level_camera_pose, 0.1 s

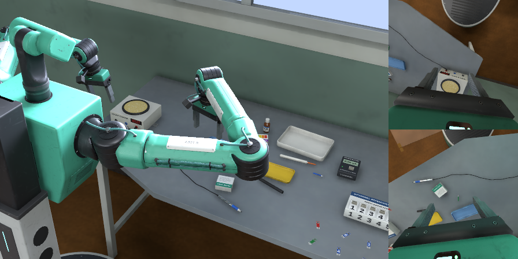R 60 999 1397, 0 100 0, -73 0 69, 97. L -340 1001 1604, 21 98 3, -88 17 44, 77. Base. Camera 1221, 1 58 81, 100 -1 0
R515750599500600500427500569097 L415750651521598503412517544077 B500500500

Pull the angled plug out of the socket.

R517752596500600499440500580092 L418756653536593506414530541064
